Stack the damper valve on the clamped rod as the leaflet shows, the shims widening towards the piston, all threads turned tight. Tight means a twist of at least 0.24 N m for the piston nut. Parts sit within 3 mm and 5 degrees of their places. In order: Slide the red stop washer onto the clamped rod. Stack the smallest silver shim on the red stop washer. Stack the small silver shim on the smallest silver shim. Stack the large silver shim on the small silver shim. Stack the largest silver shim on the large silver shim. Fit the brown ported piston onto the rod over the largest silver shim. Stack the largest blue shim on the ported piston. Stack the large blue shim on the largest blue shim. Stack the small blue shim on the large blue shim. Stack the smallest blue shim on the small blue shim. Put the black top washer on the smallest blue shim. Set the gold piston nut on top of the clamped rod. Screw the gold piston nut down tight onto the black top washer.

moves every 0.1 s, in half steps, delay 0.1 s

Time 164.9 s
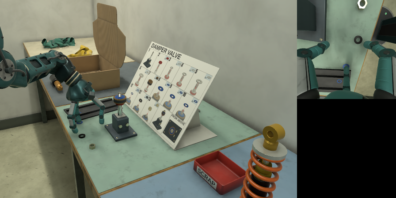C525 R447618450511598486402509483100t500442653i551529653m450529653e409548392

R503502494
R506502492
R507502490
R508502488
R509502483
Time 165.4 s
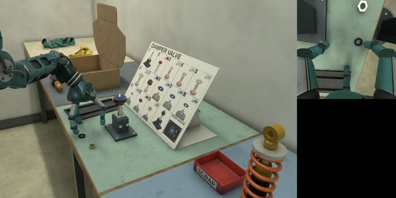C525 R448618448511599487402509483101t500442652i551529653m449530652e409548391

R514500479
R517500477
R518502475
R518502475
R517500477
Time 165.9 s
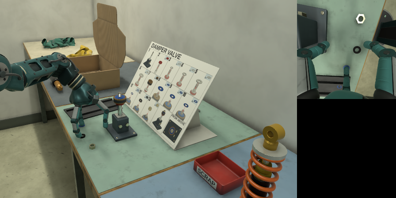C525 R452619443511599487402509483101t500442652i551529653m449530652e409549387

R514500479
Rm502499500
Rm501499500
hold
hold
R500498503
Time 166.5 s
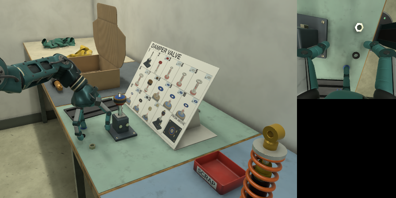C525 R454618439511598486402509483100t500442653i551529653m450529652e408549384

R498490504t500502500i498499500m503498500
R495472507501502501500t500508500i493496500m507496500
R491460508504506502500t500511500i490494500m510494500
R482472519507518505500t500510500i490494500m510494498
R476492530511528506500t500511495i490494495m510494494
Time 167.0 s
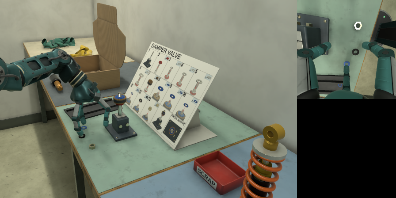C525 R453614441510599487401508485087t500448653i545526653m456526652e408549384

R473508536512532508500t500512490i490494490m510494489
R473516533512534508500t500511487i490494486m511493486
R475526529512532508500t500512488i490494488m510494489
R478532526511528506500t500510493i490495493m509495494
R485532516507516505500i491495497m508496498
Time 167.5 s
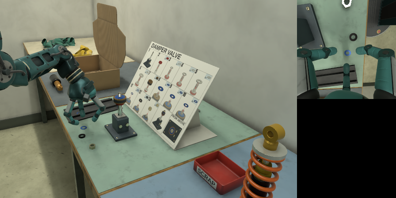C525 R446616449502600496401503513049t500466640i529517640m473516638e410548390

R494526505i494497499m505497500
R499516501t500502499i496498499m503498500
R500506500t500504500i498499500
Rt500503498i492496496m507496496
Rt500502500i499500500m501500500
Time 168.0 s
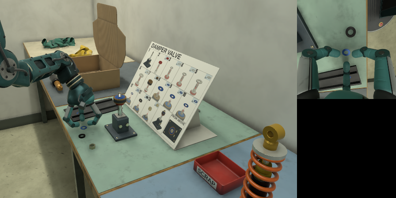C525 R444621451500600499402500520032t500474636i520512636m480512636e410548393

Rt500503498i495497497m505497497
Rt500501501i503502502m497502502
hold
hold
hold
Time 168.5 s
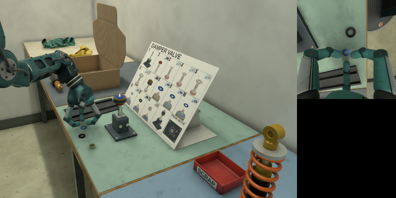C525 R444621451500600499402500520026t500477636i518510636m482510636e410548393

hold
hold
R500512500501502501500
R500524500
R500524497501502499500
R501516499
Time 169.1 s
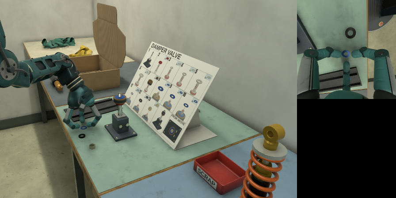C525 R444623451499600500402499521029t500477636i520511637m480511636e410548393

R500508500
hold
Rt500503500i498499500m502499500
Rt500506500i496498500m504498500
hold
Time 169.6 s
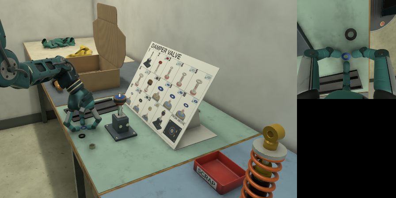C525 R444625451500600500402500521028t500478636i519511636m481511636e410548394

Rt500504500i496498500m504498500
Rt500503500i496498500m504498500
Rt500503500i496498500m504498500
Rt500499500i499499500m501499500
Rt500501498i496498497m504498497
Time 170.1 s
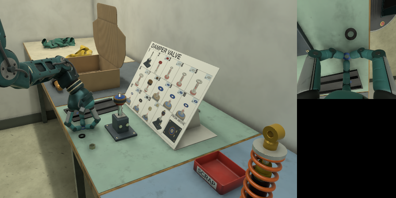C525 R444625451500600500402500521018t500484637i515509637m485509637e410548394

Rt500502497i496497496m505497496
Rt500504498i495497497
hold
hold
R500494500t500503498
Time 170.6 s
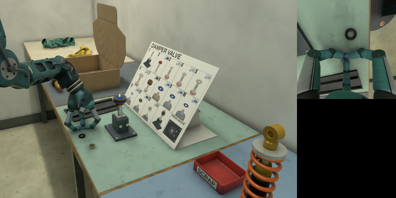C525 R444625451500600500402500521018t500483636i515509636m485509636e410548394

R500484500
R500474500
R503462500500498500500
R510440499500494500500
R519420497500488500500
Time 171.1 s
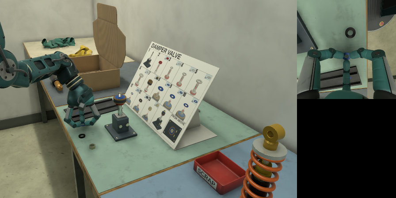C525 R444620451500600500402500521018t500483636i515509636m485509636e410548392

R533408494500482500500
R546404493499478501500
R556402492499478501500
R561404493500476500500
R568412489500476500500
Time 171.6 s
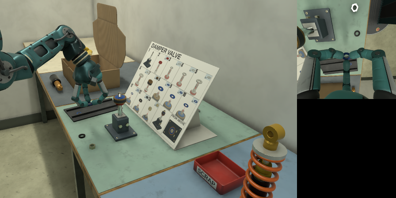C525 R453597450500600500400500505018t500483636i515509636m485509636e410548390

R576422488499476499500
R581448488499480499500
R580476489499484499500
R565502491500488500500
R546514493500492500500
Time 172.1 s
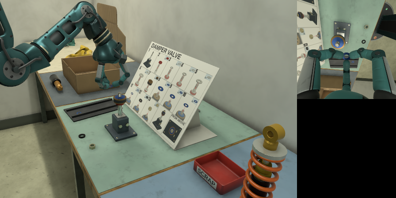C525 R473581447500600500401500487018t500483636i515509636m485509636e417547396

R524520497
R507520499
R499514499
Ri496496497m504497498
R500500500
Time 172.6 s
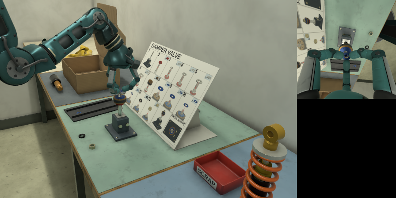C525 R479585446500600500401500483018t500483636i515509636m485509636e419547397

hold
hold
hold
R500500503
R503502506i496496497m504496497
Ri496496497m504496497
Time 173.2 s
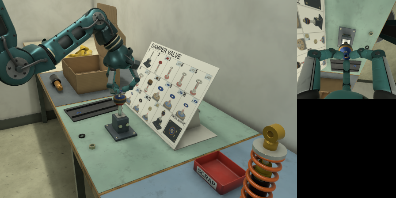C525 R479585446500600500401500483018t500483636i515509636m485509637e419547397

R501504501i496496497m504496497
R500510500i496496497m504496497
R499516499i496496497m504496497
R499518499t500504498i496496497m504496497
R500516500i496496497m504496497
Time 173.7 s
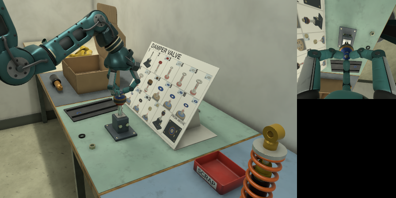C525 R479587446500600500401500483018t500483636i515509636m485509637e419547397

R500514500i496496497m504496497
R500510500t500503498i497497498m503497498
Rt500501499i499499499m501499499
Rt500499500i501500500m499500500
Rt500498500i501501500m499501500
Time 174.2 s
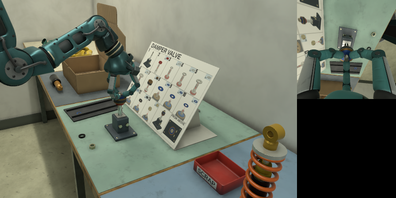C525 R479590446500600500401500483018t500483637i515509636m485509637e418547396

Rt500497500i502501500m498501500
Rt500494500i505503500m495503500
Rt500494500i506503500m494503500
hold
hold
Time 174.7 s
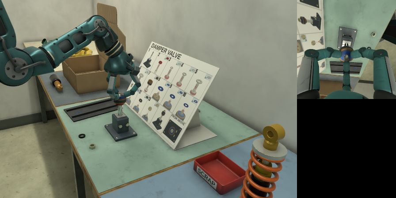C525 R479590446500600500401500483027t500477637i519511636m481511637e418547396

hold
hold
hold
R500478500t500498500i502501500m498501500
R494456503500498500500t500492500i507504500m493504500
R471454513500494503500t500489505i511506507m489506507
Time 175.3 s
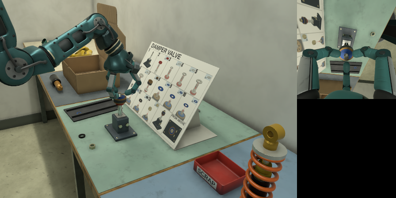C525 R479587446500600500401500483035t500474637i522513637m478513637e419547396

R441470524498490504500t500485514i512507514m486508515
R418500532497486506500t500484514i515509514m487507513
R409528534495484507500t500483510i516509509m484509509
R408546536497482508500t500484504i515509504m486508503
R411550536498482510500
